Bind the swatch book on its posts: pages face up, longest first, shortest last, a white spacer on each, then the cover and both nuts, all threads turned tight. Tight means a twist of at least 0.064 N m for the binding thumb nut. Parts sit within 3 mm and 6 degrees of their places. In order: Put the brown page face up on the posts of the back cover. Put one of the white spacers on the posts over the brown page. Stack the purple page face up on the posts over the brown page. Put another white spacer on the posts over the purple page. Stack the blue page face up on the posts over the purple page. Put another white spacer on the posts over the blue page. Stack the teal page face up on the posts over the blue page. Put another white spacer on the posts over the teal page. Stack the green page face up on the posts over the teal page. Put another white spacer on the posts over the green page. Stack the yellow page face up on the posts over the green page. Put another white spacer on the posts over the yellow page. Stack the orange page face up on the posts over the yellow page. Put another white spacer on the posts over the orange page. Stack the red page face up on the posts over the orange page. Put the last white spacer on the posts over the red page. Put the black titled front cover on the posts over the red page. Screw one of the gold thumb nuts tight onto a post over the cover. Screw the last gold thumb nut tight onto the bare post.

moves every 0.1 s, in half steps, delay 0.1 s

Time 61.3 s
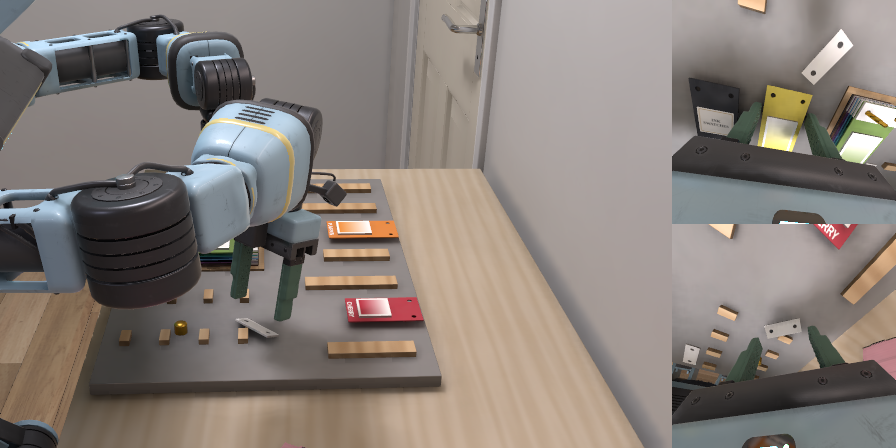C526 R482638476487598485575500434065e461583414 L463646549500600500507500400055e427596618

hold
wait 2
L500472497500500500490
L501446489
L507434459
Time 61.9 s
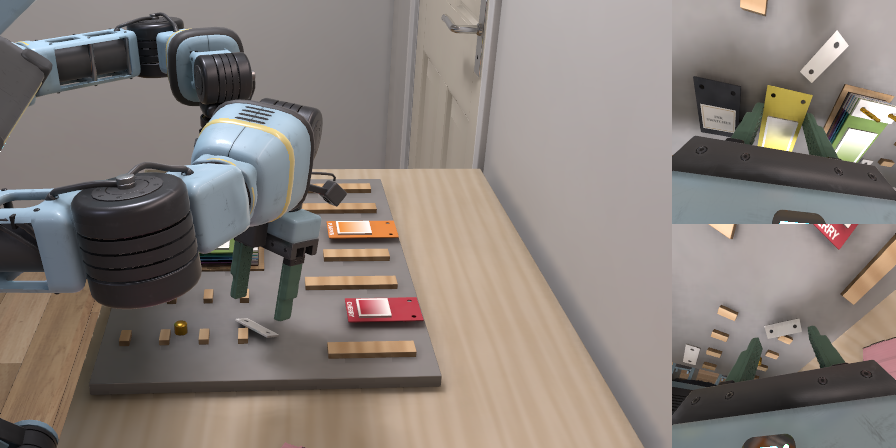C526 R482638476487598485575500434065e461583414 L463639548500600500507500400055e428594617

L511440429500500500500
L516458407
L518482403499500498500e550478421
L514500421
